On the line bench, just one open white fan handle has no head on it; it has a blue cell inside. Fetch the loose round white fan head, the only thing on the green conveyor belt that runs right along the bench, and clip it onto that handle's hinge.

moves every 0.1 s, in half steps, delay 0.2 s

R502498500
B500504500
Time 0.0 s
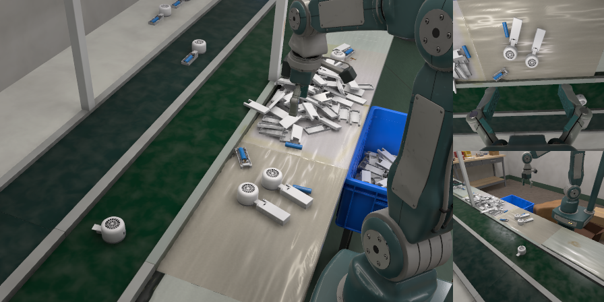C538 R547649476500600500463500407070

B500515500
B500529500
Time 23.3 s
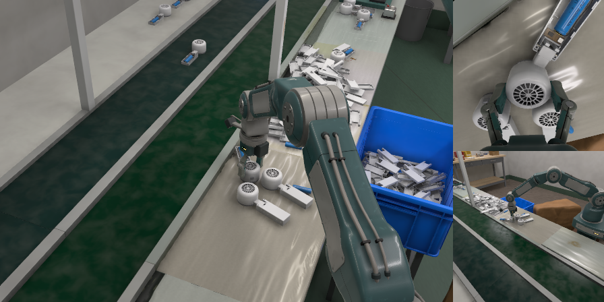C538 R527717503500600500575500566051

hold
hold
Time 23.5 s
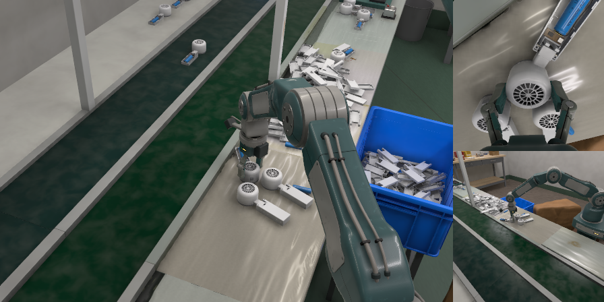C538 R527717503500600500575500566053

hold
R502486496
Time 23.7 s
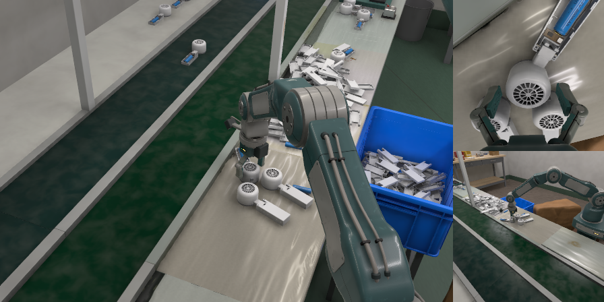C538 R527717503500600501575499566066

R502472496
R500448498
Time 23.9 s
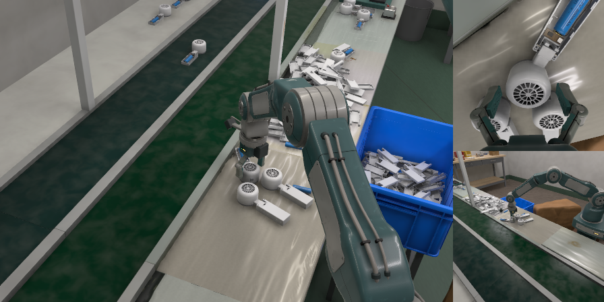C538 R527717503500600500575499566065

R500428498
R500420498
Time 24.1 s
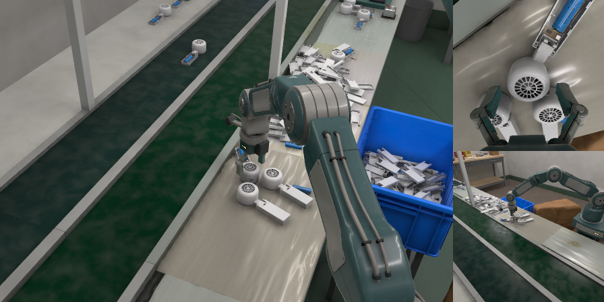C538 R527714503500600500575499566065

R502424496
R502440496
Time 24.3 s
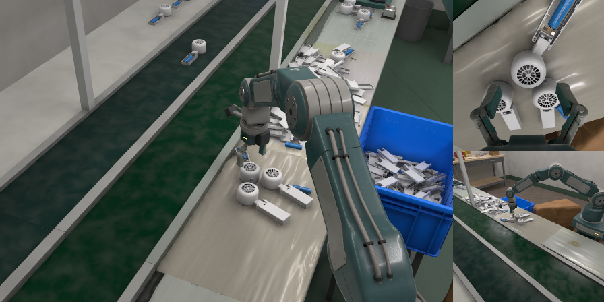C538 R527705503500600501575499566065

R502460498
R500482498
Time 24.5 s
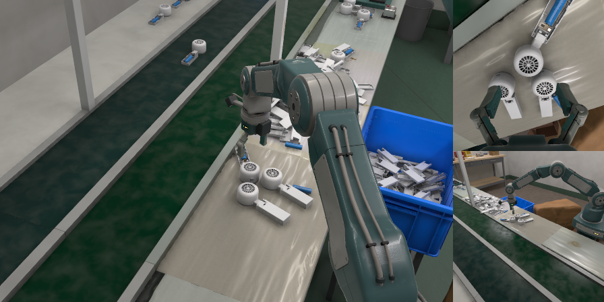C538 R527698503500600501575499566065

R500492498
hold
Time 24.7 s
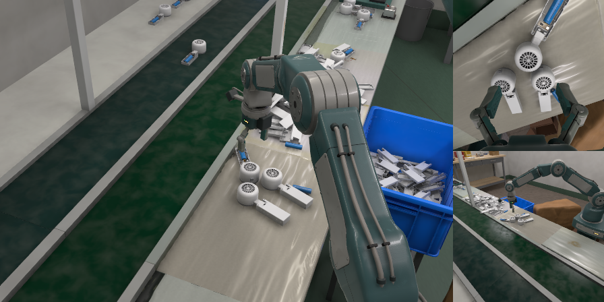C538 R527695503500600501575499566065

hold
hold
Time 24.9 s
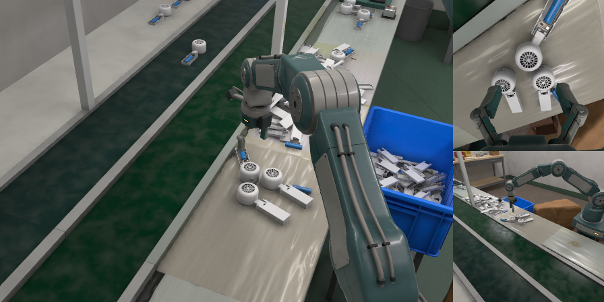C538 R527695503500600501575499566065

hold
hold
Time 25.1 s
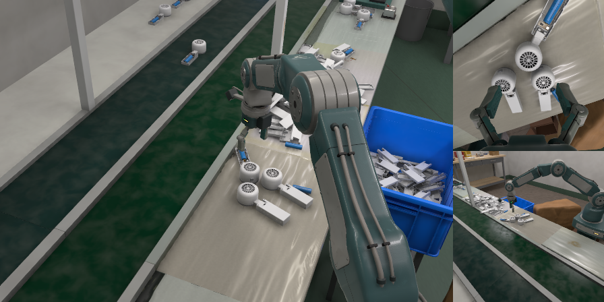C538 R527695503500600500575499566065

hold
hold
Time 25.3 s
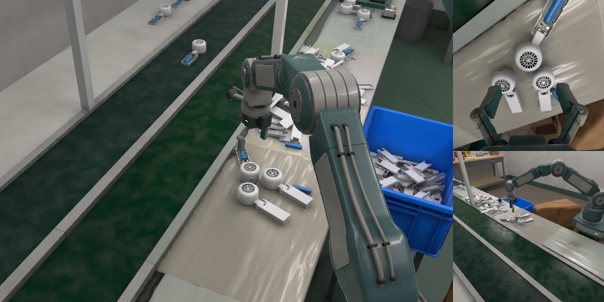C538 R527695503500600500575499566065

hold
hold
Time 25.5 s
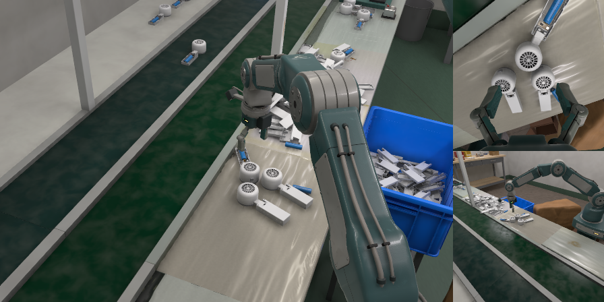C538 R527695503500600500575499566065

done
